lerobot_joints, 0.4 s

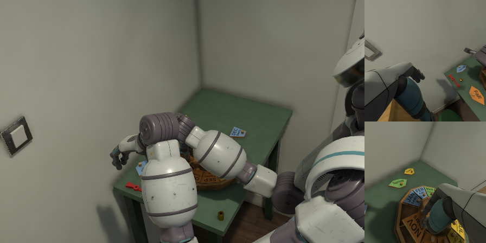R joints 43 -13 -7 96 -48 -115 77, 701 -150 83, 6 6 -100, 4 -100 -6, 0, tips 21 43 153, 24 71 155, 9 55 79. L joints 58 27 -19 122 28 -112 32, 673 189 315, 0 0 -100, -100 0 0, 119, tips 21 14 152, 30 -130 154, 6 -130 154. Torso joints 511. Base. Camera 45 870 1205, 43 -66 -62, -86 -50 -8
{"right_j1.pos": 42.9, "right_j2.pos": -12.6, "right_j3.pos": -7.4, "right_j4.pos": 95.7, "right_j5.pos": -47.8, "right_j6.pos": -115.3, "right_j7.pos": 77.4, "right_grip.pos": 0, "right_thumb_x.pos": 21.2, "right_thumb_y.pos": 43.1, "right_thumb_z.pos": 152.7, "right_index_x.pos": 24.4, "right_index_y.pos": 71.3, "right_index_z.pos": 155.0, "right_middle_x.pos": 9.0, "right_middle_y.pos": 55.4, "right_middle_z.pos": 78.7, "left_j1.pos": 57.9, "left_j2.pos": 26.8, "left_j3.pos": -19.3, "left_j4.pos": 121.7, "left_j5.pos": 28.2, "left_j6.pos": -112.1, "left_j7.pos": 31.7, "left_grip.pos": 100, "left_thumb_x.pos": 21.4, "left_thumb_y.pos": 13.5, "left_thumb_z.pos": 151.9, "left_index_x.pos": 29.9, "left_index_y.pos": -129.6, "left_index_z.pos": 153.6, "left_middle_x.pos": 5.8, "left_middle_y.pos": -130.1, "left_middle_z.pos": 154.5, "t1.pos": 510.9, "forward.pos": 0.0, "left.pos": 0.0, "turn_left.pos": 0.0}

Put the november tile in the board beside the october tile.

{"right_j1.pos": 42.2, "right_j2.pos": -15.4, "right_j3.pos": -7.4, "right_j4.pos": 93.5, "right_j5.pos": -51.1, "right_j6.pos": -115.4, "right_j7.pos": 81.5, "right_grip.pos": 0, "right_thumb_x.pos": 24.0, "right_thumb_y.pos": 56.0, "right_thumb_z.pos": 148.7, "right_index_x.pos": 26.4, "right_index_y.pos": 59.0, "right_index_z.pos": 150.8, "right_middle_x.pos": 9.0, "right_middle_y.pos": 55.5, "right_middle_z.pos": 78.7, "left_j1.pos": 57.9, "left_j2.pos": 26.8, "left_j3.pos": -19.2, "left_j4.pos": 121.7, "left_j5.pos": 28.3, "left_j6.pos": -112.0, "left_j7.pos": 31.7, "left_grip.pos": 100, "left_thumb_x.pos": 21.4, "left_thumb_y.pos": 13.5, "left_thumb_z.pos": 151.9, "left_index_x.pos": 29.9, "left_index_y.pos": -129.6, "left_index_z.pos": 153.6, "left_middle_x.pos": 5.8, "left_middle_y.pos": -130.1, "left_middle_z.pos": 154.5, "t1.pos": 510.8, "forward.pos": 0.0, "left.pos": 0.1, "turn_left.pos": 0.0}
